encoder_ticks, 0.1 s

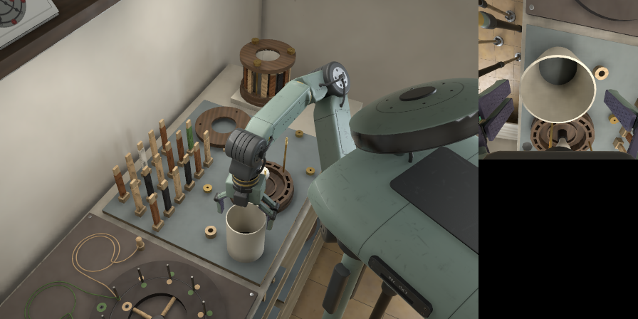R joints 36 119 -51 134 -43 93 164, 388 187 1013, 0 0 -100, 82 58 0, 119. Torso joints 601. Base. Camera -141 603 1916, 56 -42 -72, -60 -80 0
2462,3407,1464,3576,1562,3105,3916,119,601,0,0,2048

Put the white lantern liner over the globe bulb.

2447,3381,1430,3612,1523,3085,3940,119,600,0,0,2048
